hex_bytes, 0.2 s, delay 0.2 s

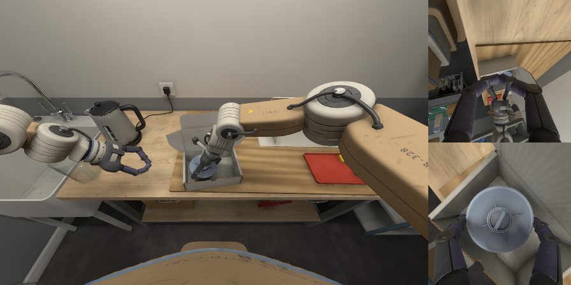R -42 521 332, -27 94 20, 61 0 79, 114, tips 0 -66 147, 0 65 147. L -232 425 279, 51 81 30, -16 -26 95, 0, tips 0 5 142, 0 -5 144. Base. Head 0 48. Camera 594, 0 75 67, 100 0 0

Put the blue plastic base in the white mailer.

7E07FC85F80080080035E800800800800800800800800800800800800FE080082E8148007BF820800800800800800
